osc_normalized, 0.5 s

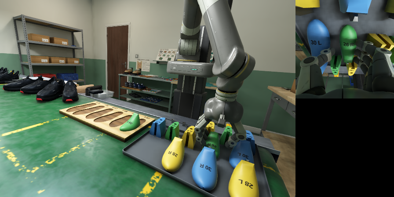R 430 303 54, -24 -2 -97, 9 -100 0, 60, tips 0 -42 176, 30 40 178, 0 40 178, -30 40 178. Base. Camera 966 358 317, -78 -57 -26, -60 80 7

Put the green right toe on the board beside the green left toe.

[-0.002, 0.013, -0.062, 0.000, 0.000, 0.000, 0.22, 0.000, 0.000, 0.000, 0.000, 0.000, 0.000, 0.000, 0.000, 0.000, 0.000, 0.000, 0.000, 0.000, 0.000, 0.000]
